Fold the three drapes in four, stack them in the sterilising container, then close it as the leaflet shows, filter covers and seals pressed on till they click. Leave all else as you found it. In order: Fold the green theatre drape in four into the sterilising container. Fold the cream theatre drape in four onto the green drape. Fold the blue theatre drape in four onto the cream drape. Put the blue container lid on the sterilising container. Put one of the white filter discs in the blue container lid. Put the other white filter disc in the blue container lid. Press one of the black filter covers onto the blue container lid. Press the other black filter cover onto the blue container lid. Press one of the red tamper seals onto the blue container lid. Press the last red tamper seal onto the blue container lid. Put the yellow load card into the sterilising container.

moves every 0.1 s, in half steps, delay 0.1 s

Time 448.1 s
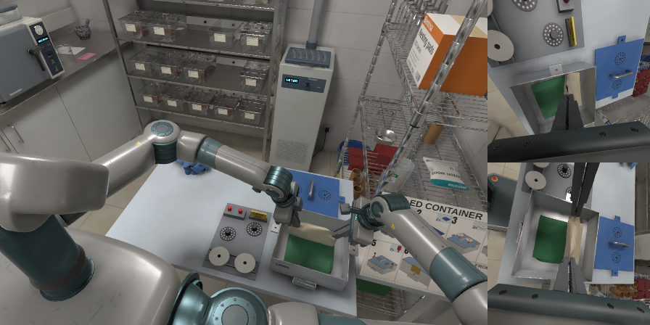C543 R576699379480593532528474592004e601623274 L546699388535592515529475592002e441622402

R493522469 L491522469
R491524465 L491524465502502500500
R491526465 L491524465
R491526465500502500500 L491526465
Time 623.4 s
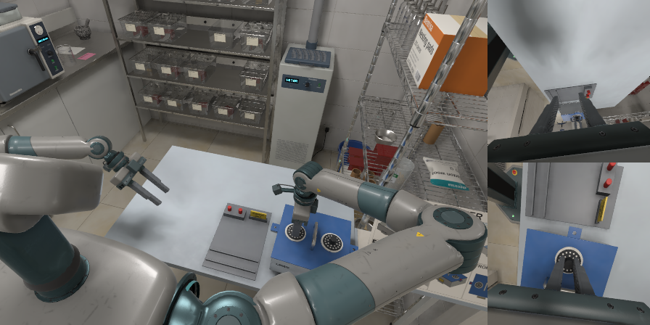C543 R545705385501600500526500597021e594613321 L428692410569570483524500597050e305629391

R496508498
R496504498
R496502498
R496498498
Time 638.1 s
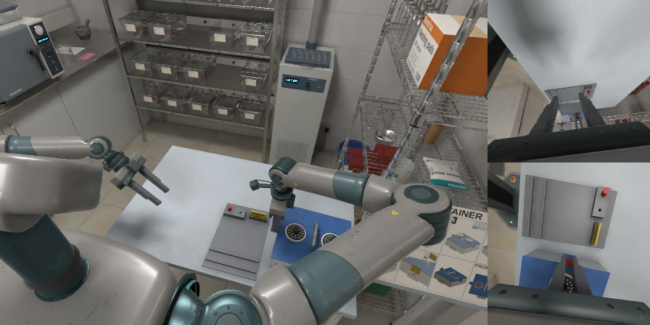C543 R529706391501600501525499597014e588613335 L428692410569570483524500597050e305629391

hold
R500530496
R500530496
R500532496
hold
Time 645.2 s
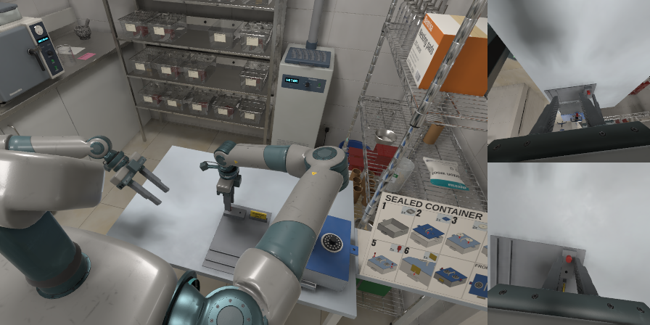C543 R486717421501600500525500597028e551620373 L428692410569570482524500597050e304629391

R502524498
hold
hold
hold
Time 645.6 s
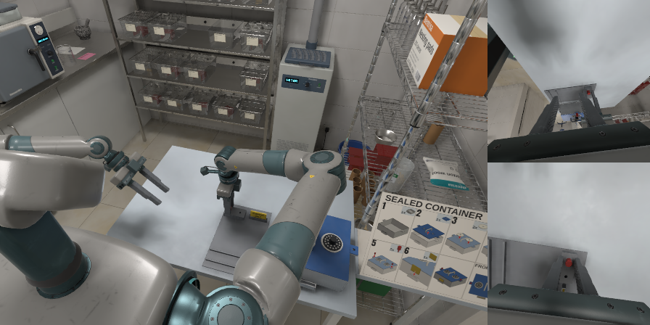C543 R486722421501600501525499597028e551624374 L428692410569570482524500597050e304629391

hold
hold
hold
hold
R504498498
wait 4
R500498498500500500472
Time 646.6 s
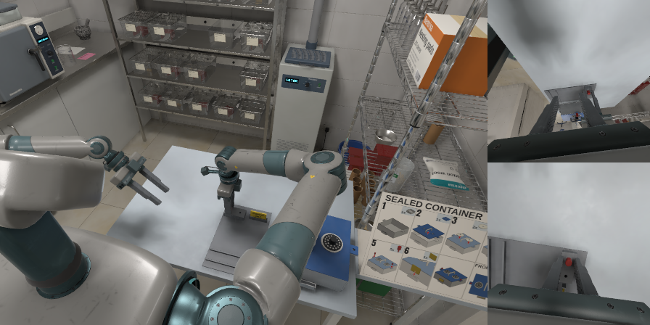C543 R487722421501600501525499597028e551624373 L428692410569570482524500597050e304629391

hold
hold
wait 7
R502490496
R502480496
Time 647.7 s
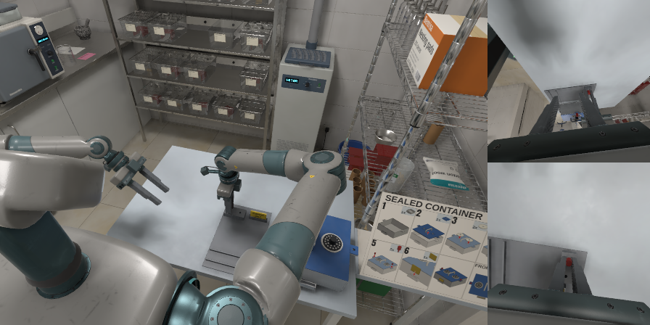C543 R486722421501600500525499597014e551624374 L428692410569570482524500597050e304629391

R502472498
R502470498500502502500
R502470498
R504466496
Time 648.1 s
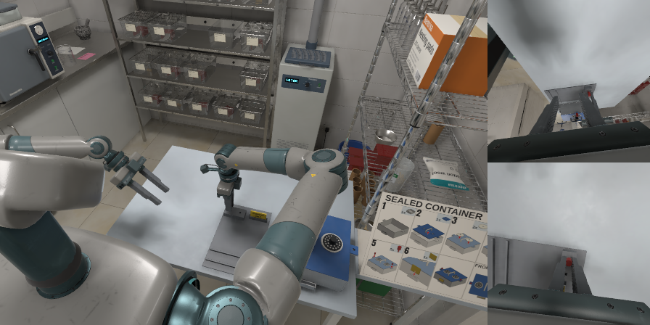C543 R486718421501600501525499597014e551622373 L428692410569570482524500597050e304629391

R511446491e513464491
R521422484498500500500
R530404479
R540400474
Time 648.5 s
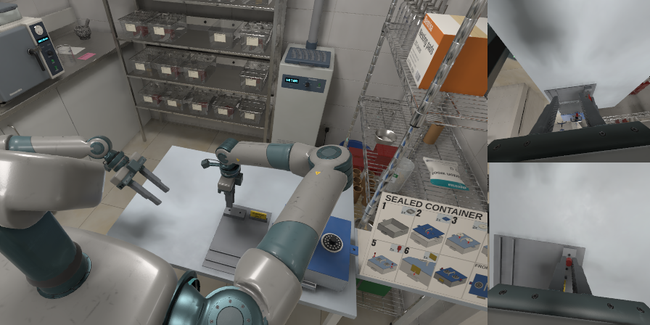C543 R488711420500600501526499597014e554617372 L428692411569570482524500597050e304629391

R557418464500498500500
R574444457500496500500
R587462449500494500500
R595472447498494500500e575482428
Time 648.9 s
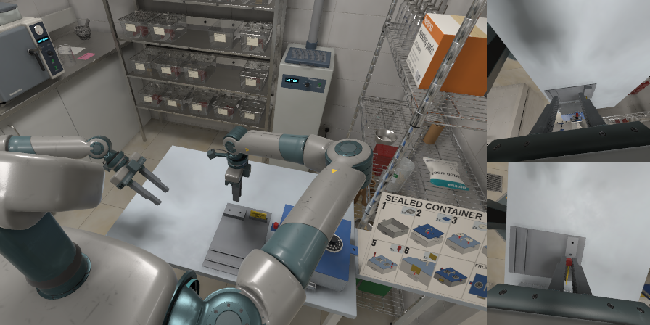C543 R495698415500600501525500597014e562609365 L428692410569570482524500597050e304629391

R599474446498494500500
R597476446498494500500
R597474446500494500500
R597474446500494500500
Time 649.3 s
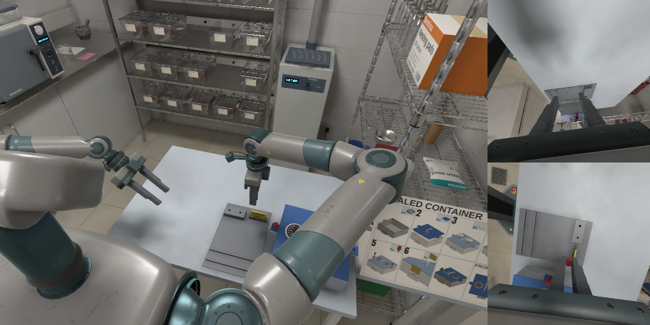C543 R511693407499600500521500598014e574607353 L428692410569570482524500597050e304629391

R597474446500494500500
R599476446500492498500e556492412
R603482446500492498500e553494408
R609490445498492498500
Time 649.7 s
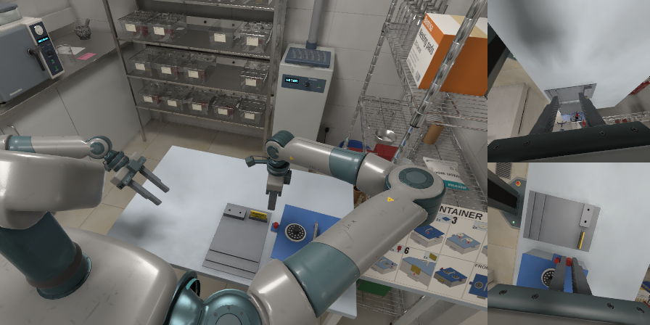C543 R526690399499600500518500598014e585606339 L428692410569570482524500597050e304629391

R613496443498490500500
R615498445498490500500
R615500445500490500500
R615498445500490498500
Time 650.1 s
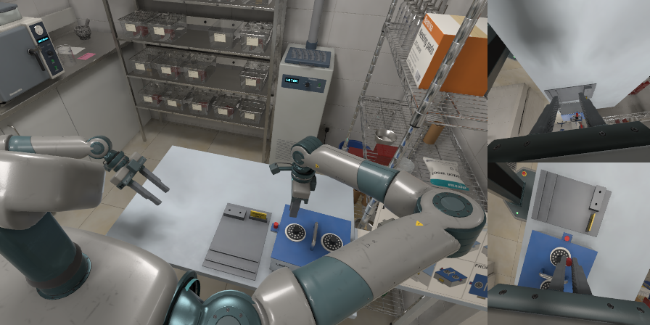C543 R544688391499600500513500599014e593607322 L428692410569570482524500597050e304629391

R615498445500490498500e531516403
R615498445500490498500e525510405
R615500445500490500500
R611500445500490500500
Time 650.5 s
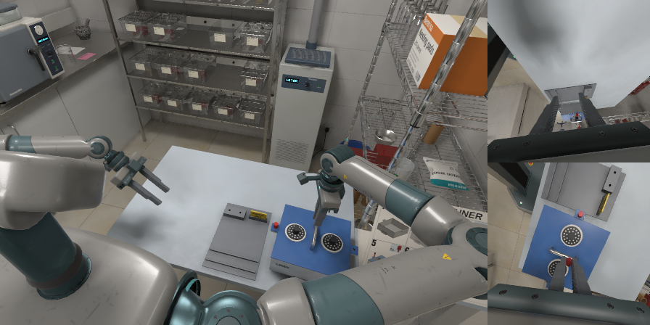C543 R562688383499600500507500600014e599610306 L429692410569570483524500597050e304629391

R598502452
R581506460500494498500
R565510470
R558512472500496498500
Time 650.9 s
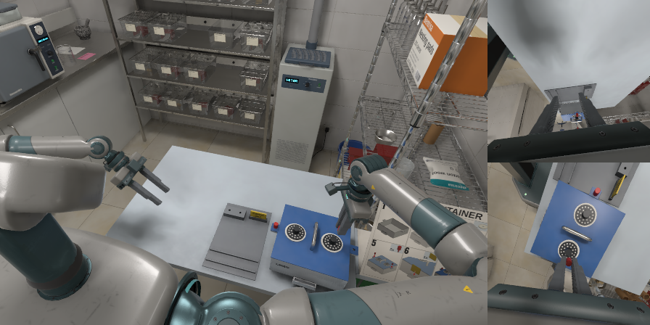C543 R579689375499600500503500600014e601612293 L429692410569571483524500597050e304629391

R558512474500496498500
R556514474500496498500
R546524479
R533534485
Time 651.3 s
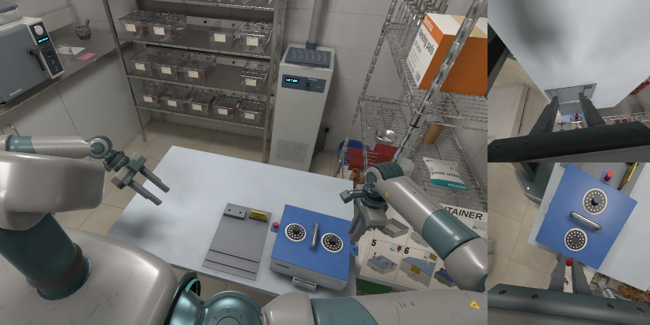C543 R588691371500600500500500600014e601615287 L429692410569571483524500597050e304629391

R517536490
R508532495
R502526498
R500522498
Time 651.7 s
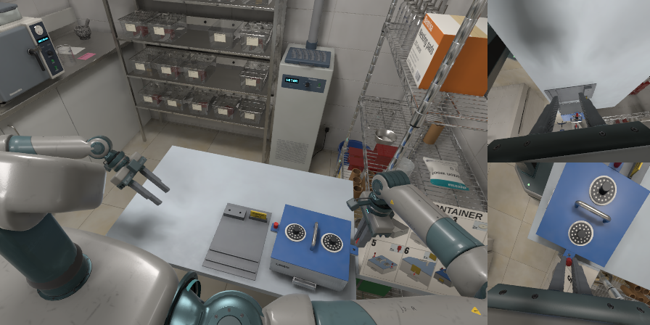C543 R593697369500600500500500600014e602616286 L429692410569571483524500597050e304629391

R498514498
hold
hold
hold
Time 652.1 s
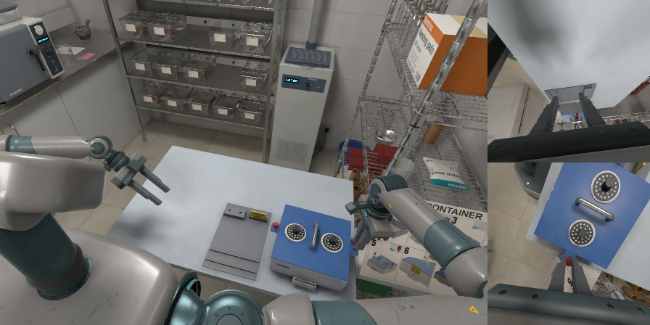C543 R593700369500600500500500600014e602617286 L429692410569571483524500597050e304629391

hold
hold
hold
R496498498
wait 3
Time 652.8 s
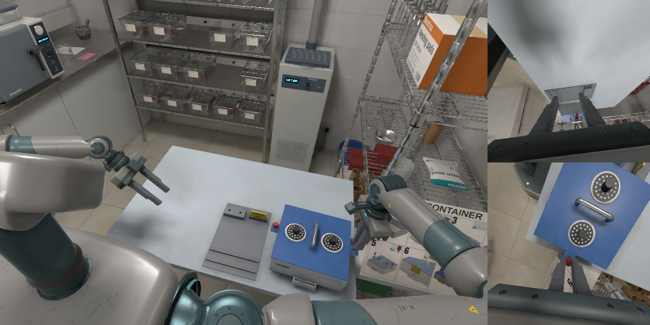C543 R593700370500600500500500600014e602617286 L429692410569571483524500597050e304629391

hold
R498500500
R498502500
R498506500
R498508500
R500508498e499494508
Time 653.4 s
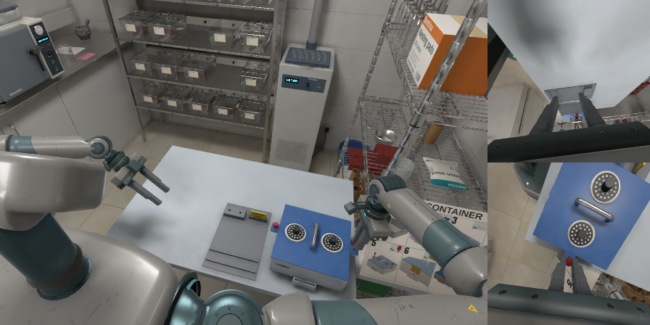C543 R592701370500600500500500600014e602617286 L429692410569571483524500597050e304629391

R500506498
R500506498
R498504498
R498506498
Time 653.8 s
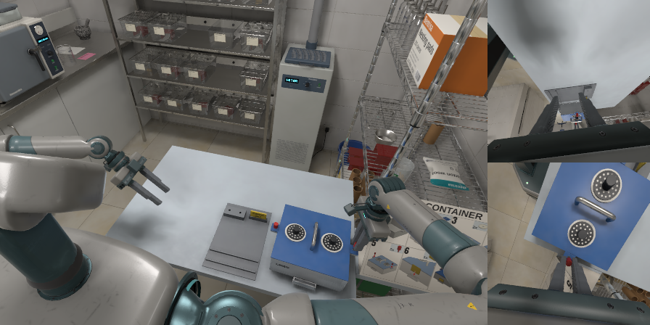C543 R593702370500600500500500600014e602617287 L429692410569571483524500597050e304629391

R498506498
R498506498
R498504498
R498504498
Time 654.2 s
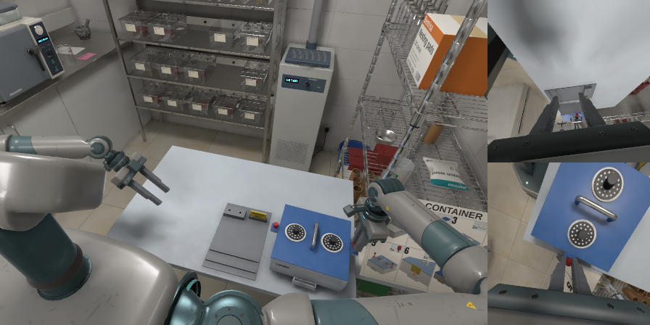C543 R592704370500600500500500600014e602617287 L429692410569571483524500597050e304629391

R500504498
R500506498
R500506498
hold
